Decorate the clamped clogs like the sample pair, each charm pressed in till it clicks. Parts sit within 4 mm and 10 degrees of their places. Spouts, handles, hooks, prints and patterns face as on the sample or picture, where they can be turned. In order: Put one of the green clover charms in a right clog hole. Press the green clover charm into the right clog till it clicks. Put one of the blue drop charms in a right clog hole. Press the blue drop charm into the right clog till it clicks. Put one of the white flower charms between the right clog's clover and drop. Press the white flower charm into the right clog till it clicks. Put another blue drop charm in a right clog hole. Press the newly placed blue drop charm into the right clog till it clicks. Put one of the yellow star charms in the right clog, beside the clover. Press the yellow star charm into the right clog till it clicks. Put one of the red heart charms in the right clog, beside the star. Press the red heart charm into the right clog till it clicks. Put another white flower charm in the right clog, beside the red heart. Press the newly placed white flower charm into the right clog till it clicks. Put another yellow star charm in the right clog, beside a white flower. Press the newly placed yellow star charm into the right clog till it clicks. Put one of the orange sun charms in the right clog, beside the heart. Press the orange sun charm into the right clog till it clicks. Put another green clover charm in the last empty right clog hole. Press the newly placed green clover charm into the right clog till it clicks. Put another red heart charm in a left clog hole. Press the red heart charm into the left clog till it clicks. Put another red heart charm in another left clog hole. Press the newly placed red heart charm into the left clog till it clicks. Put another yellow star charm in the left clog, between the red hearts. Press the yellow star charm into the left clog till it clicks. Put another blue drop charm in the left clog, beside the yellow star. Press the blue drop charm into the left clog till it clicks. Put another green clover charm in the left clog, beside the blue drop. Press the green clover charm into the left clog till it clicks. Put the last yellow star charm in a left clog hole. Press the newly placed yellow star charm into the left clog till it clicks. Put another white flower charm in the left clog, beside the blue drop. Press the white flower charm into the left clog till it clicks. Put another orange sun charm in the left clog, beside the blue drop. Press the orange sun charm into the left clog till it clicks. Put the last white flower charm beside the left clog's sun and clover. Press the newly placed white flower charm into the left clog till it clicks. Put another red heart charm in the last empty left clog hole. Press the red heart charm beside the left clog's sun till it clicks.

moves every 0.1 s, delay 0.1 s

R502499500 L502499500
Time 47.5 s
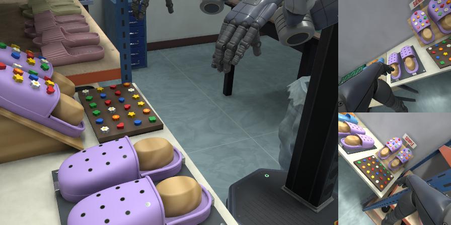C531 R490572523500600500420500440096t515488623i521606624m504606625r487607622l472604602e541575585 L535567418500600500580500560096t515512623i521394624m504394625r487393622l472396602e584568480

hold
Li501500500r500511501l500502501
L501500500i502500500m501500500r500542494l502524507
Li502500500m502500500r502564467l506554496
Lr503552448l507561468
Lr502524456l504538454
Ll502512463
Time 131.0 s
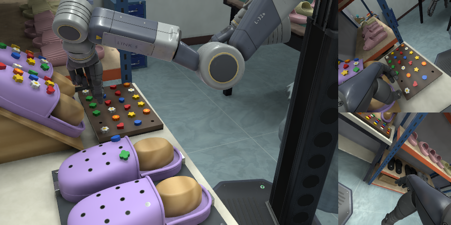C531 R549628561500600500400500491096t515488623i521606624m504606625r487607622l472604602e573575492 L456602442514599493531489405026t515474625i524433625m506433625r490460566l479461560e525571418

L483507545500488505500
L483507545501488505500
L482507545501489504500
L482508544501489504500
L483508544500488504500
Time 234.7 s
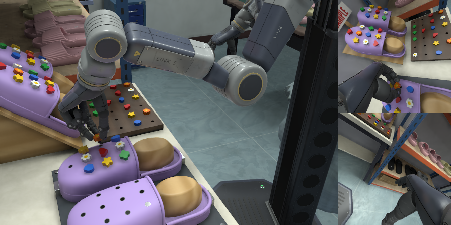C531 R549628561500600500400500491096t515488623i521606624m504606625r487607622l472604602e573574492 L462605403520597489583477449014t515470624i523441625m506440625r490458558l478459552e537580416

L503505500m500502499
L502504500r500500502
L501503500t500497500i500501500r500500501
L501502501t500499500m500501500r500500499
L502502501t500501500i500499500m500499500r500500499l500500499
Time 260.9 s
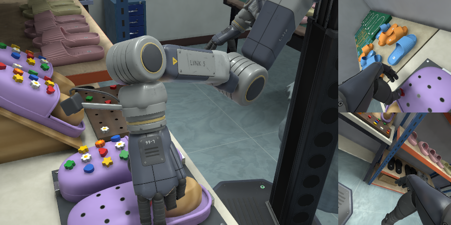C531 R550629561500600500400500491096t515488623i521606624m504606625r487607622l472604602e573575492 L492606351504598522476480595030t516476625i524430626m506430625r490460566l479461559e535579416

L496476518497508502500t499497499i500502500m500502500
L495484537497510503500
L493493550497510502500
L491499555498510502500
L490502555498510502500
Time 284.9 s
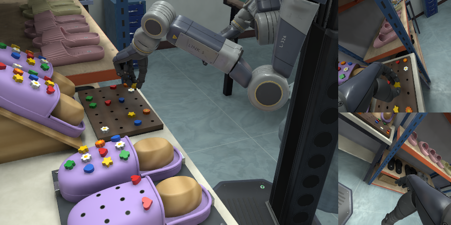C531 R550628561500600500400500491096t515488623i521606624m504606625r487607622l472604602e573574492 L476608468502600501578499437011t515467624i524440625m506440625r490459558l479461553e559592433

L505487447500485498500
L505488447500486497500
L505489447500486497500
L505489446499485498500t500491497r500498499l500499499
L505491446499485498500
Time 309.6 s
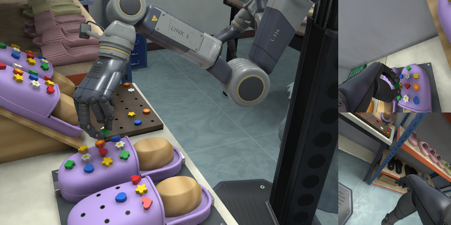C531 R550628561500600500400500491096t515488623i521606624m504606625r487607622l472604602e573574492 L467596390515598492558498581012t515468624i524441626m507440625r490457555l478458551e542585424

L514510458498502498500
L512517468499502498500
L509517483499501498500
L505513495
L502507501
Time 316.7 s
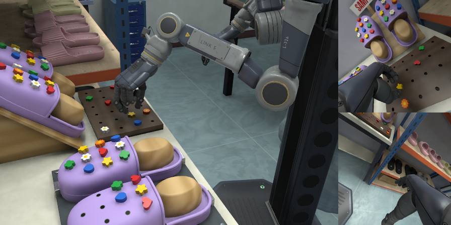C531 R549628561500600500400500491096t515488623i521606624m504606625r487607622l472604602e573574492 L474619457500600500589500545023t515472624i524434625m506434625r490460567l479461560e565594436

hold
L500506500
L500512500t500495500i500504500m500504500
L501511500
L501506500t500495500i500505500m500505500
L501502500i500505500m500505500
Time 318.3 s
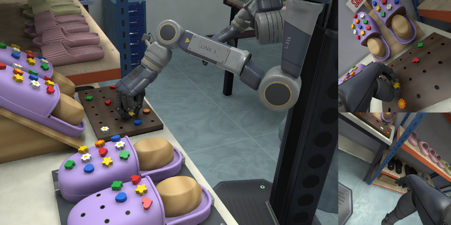C531 R549628561500600500400500491096t515488623i521606624m504606625r487607622l472604602e573574492 L474623457500600500589500545012t516467624i524441625m506440625r491460561l479461555e566594436

L501489500
L501482498
L501473495502501499500i499502499r500499499l500499499
L500471484
L500475467502501499500
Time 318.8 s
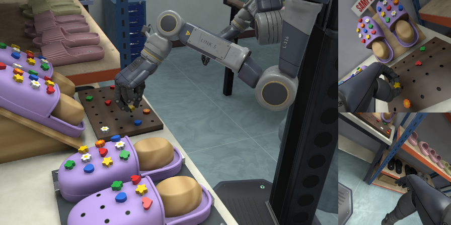C531 R549628561500600500400500491096t515488623i521606624m504606625r487607622l472604602e573574492 L474614455500600502590499544012t516467624i524441625m506440625r490460559l479460553e563593436

L501480455503501499500
L500484451503501499500m500504498r500499499l500499499e499499492
L500487451502501499500t500493498i500503499
L500487450502501499500t500491498i500504499m500505498r500499499l500499499
L500489450502501499500t500490497r500499498l500499499
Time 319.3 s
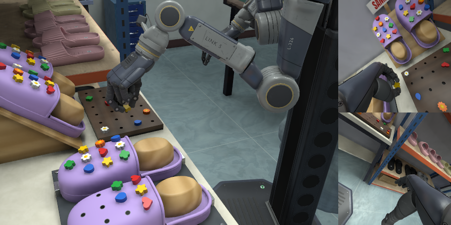C531 R550628561500600500400500491096t515488623i521606624m504606625r487607622l472604602e573574492 L473604430503600506590495543012t516467624i524441625m506440625r490459558l478459552e562593432

L500490450502501499500t500491497i499503499
L501491450502501499500i499504499r499499499
L501492450502501499500m499506498
L500494450502501500500
L500494450502501500500t501491498r500499499
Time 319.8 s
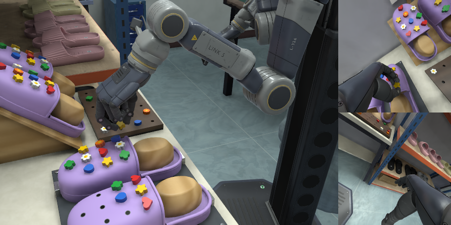C531 R549628561500600500400500491096t515488623i521606624m504606625r487607622l472604602e573574492 L473600405505599510591491540012t515467624i524441625m506440625r490458556l478458551e556591427

L500495449502501499500
L500497449502501499500
L501498450502501499500
L501499450502501500500
L500500450502501500500
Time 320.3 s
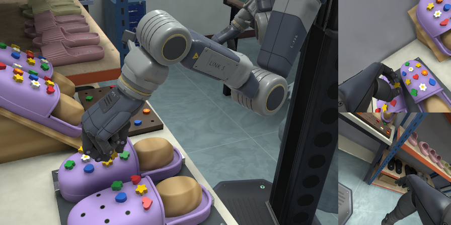C531 R549628561500600500400500491096t515488623i521606624m504606625r487607622l472604602e573574492 L473598374507599516592488537011t516467624i524441625m506440625r490457556l478458551e546583412

L500501450502500499500
L501505455502500499500
L502511463502501500500
L502514476501501500500
L502512492
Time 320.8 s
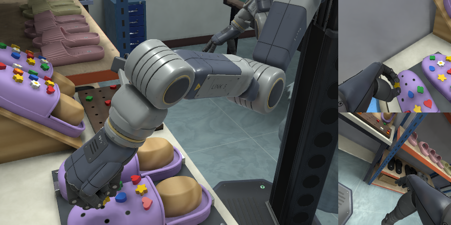C531 R549628561500600500400500491096t515488623i521606624m504606625r487607622l472604602e573574492 L473601351509598520592485535011t516467624i524441625m506440625r490457556l478458551e541575401

L502508501500500500500
L501504503t500494498i499502499m500503498
Lr500500501
hold
Ll501501501
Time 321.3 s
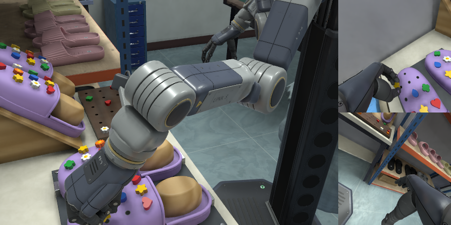C531 R550628561500600500400500491096t515488623i521606624m504606625r487607622l472604602e573574492 L473605349509597521592484535012t516467624i523441625m506440625r490457556l478458551e542574400

hold
L501498502
L501498503
hold
hold
hold
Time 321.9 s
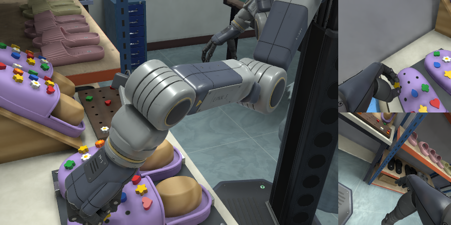C531 R550628561500600500400500491096t515488623i521606624m504606625r487607622l472604602e573574492 L473605349509597521592484535012t516467624i523441625m506440625r490457557l478459552e542575400

L502502502500502501500t499495498m500503499r500501501
L502505503500505501500t499495499i500501500l500500501
L502506502t499496499r500501502
L501504502l500501501
L501504502m500502499l501501501
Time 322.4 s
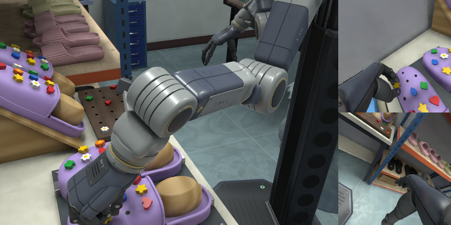C531 R550628561500600500400500491096t515488623i521606624m504606625r487607622l472604602e573574492 L474608350509597521594485531013t515468624i524441625m506440625r490458559l478459553e542575400

L501503502t500497500r500500501
L502502502t500499500i500501500m500501500r500500499l500499500
L502501502t500501500i500499500m500499500r500500499
L501500501t500502500i500498500m500498500
Lt500504500i500496500m500497500
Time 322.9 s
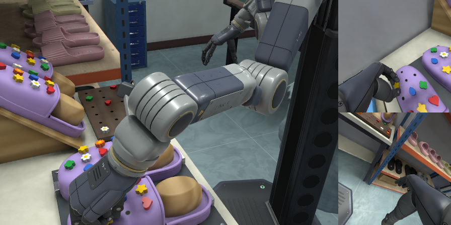C531 R549628561500600500400500491096t515488623i521606624m504606625r487607622l472604602e573574492 L474609350509597521594485531015t515469625i524440625m506438625r490458558l478459553e543576401

L501498501m500497500
Lt500502500i500496500r500500502l500501501
Lr500501505l501502503
Ll500500503
L500498501r500501505l500500503
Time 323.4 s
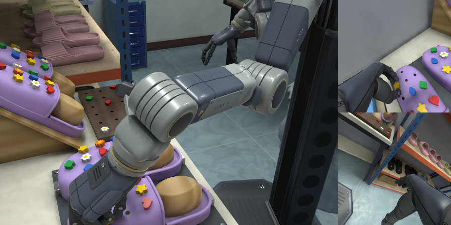C531 R549628561500600500400500491096t515488623i521606624m504606625r487607622l472604602e573574492 L474609350509597521594485531022t515472625i524435625m506435625r490459562l478460555e543576401

L499492499500500502500r500500502l500500502
L497486497499499504500t500503500i500496500m500496500r500500502
L490490495498499505500t500504500m500495500l501500501
L484497494498499505500l501500501
L489505498
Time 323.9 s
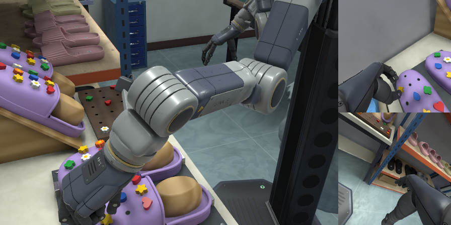C531 R550628561500600500400500491096t515488623i521606624m504606625r487607622l472604602e573574492 L469606348502598519594491532029t515475625i524431625m506431625r490459565l479460558e541574400

L497511502l500501501
L503520505
L505526507
L504528508
L502528507501501499500
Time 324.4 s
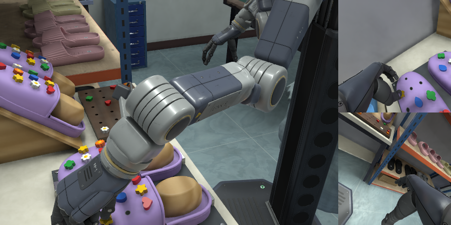C531 R550628561499600500400499491096t515488623i521606624m504606625r487607622l472604602e573574492 L469608348500598517594494533028t515474623i524431625m506430625r490459566l478461559e542575401

L501527505
Lt500504502
L501524505t499504502
L500506502e505504500
L498487500500499500500t499501502i500502500m500503500
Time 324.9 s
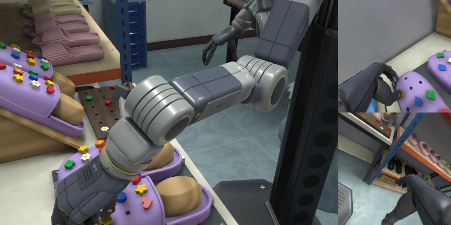C531 R550629561499600500400499491096t515488623i521606624m504606625r487607622l472604602e573574492 L469608348502598518594492532028t515474623i524431625m506430625r490459566l478461559e541574401

L497476505498495501500t500501501i500503500m500502500
L498472517497491500500t501492498i500505499m500505499r500500498l501500499
L499483536497489499500t500498499i500501500m501501500r500500501l501500500
L497492549497488499500
L495498554497488498500r500500501l500500501
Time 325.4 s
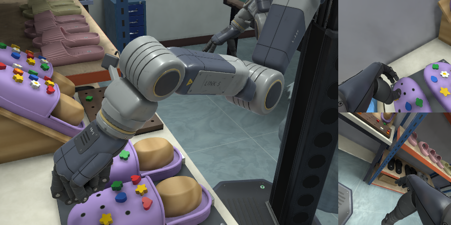C531 R550628561500600500400500491096t515488623i521606624m504606625r487607622l472604602e573575492 L467600358501599515589492545023t515472624i524434625m506434625r490460565l479461559e542578405

L494500554498489498500i500499500m500499500
L495502553498489499500
L496503553498488499500
L496504554497488499500
L495505554497489499500
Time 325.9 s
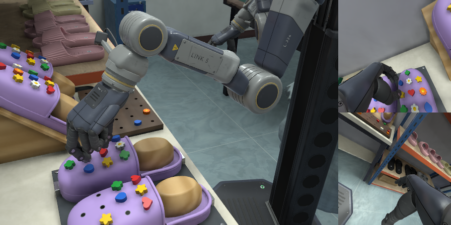C531 R549628561500600500400500491096t515488623i521606624m504606625r487607622l472604602e573574492 L464601387500599510576493564026t515474624i524433625m507433625r490460566l479461560e547586421

L495507553498489499500
L494508552498488499500
L495510552498488499500
L495511552498489499500
L496513552498489499500
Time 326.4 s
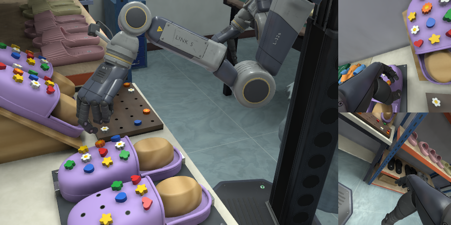C531 R549628561500600500400500491096t515488623i521606624m504606625r487607622l472604602e573574492 L460605416500600505561496579026t515474624i524433625m507433625r490460566l479461560e547588430

L496515550498488500500
L496520541498488500500
L497523529498489500500
L500520515498492500500
L501514505499495501500
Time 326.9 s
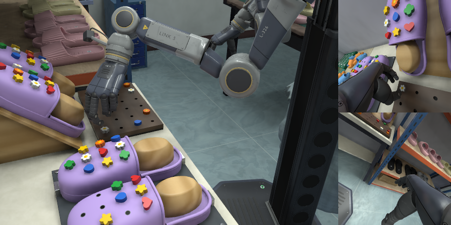C531 R549628561500600500400500491096t515488623i521606624m504606625r487607622l472604602e573574492 L458616438500600500542499591026t515474624i524433625m507433625r490460566l479461560e542587438

L501507500
L501502499500499500500
hold
hold
hold
hold
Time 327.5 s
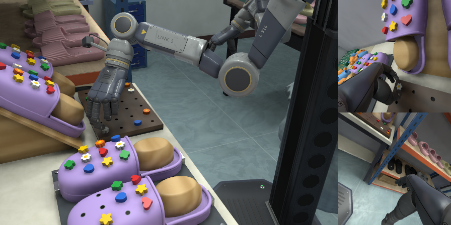C531 R549628561500600500400500491096t515488623i521606624m504606625r487607622l472604602e573574492 L458619438500600500539500592026t515474624i524433625m507433625r490460566l479461560e542587439

L501500500
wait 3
L500506500
L501512500t500497500i500504500m500504500
L501511500t500496500i500505500
L501506500i500505500m500505500
Lt500496500i500505500m500505500
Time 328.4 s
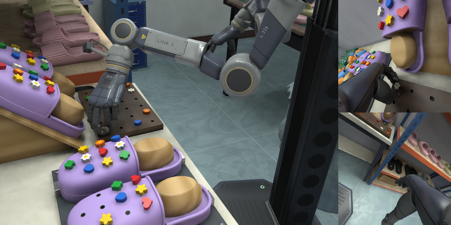C531 R549628561500600500400500491096t515488623i521606624m504606625r487607622l472604602e573574492 L458623438500600500539500592021t515471624i524436625m507436625r490460566l479461560e543587439

L501500500i500505500m500505500
Lt500499500i500505500m500502500
Lt500499500i500501500
Lt501494498i499501499m500503498r500500499l500500499
Lt501491497i499502498m499504498r500500497l501500497
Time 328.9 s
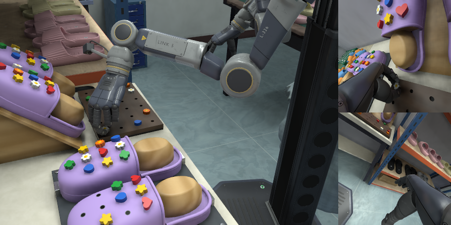C531 R549628561500600500400500491096t515488623i521606624m504606625r487607622l472604602e573574492 L458623438500600500539500592015t515470624i524441626m507439626r490460566l479461560e543587439

Lt501493498i499502499m500503499
L501498500t500493499i500503499m500504499r500500497
L501496500t500494499r500500497l500500497
L501491500
L501486499501500500500r500500497
